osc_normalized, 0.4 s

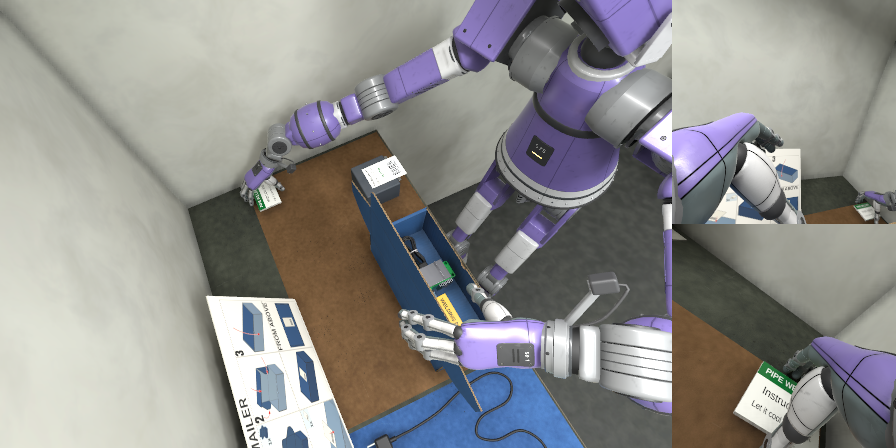R 545 -513 23, -1 0 -100, 97 -23 -1, 94, tips 15 -8 124, 21 101 125, 4 101 125, -12 101 122. L 496 131 475, -2 -77 -64, -95 21 -22, 96, tips 15 12 123, 21 -106 124, 4 -106 125, -13 -107 122. Base. Camera 655 186 1020, -20 -42 -89, -80 60 -10

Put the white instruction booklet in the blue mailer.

[-0.002, -0.008, -0.001, 0.000, 0.000, 0.000, -0.96, 0.000, 0.000, 0.000, 0.000, 0.000, 0.000, 0.000, 0.000, 0.000, 0.000, 0.000, 0.000, 0.000, 0.000, 0.000, 0.000, 0.000, 0.000, -1.00, 0.000, 0.000, 0.000, 0.000, 0.000, 0.000, 0.000, 0.000, 0.000, 0.000, 0.000, 0.000, 0.000, 0.000, 0.000]
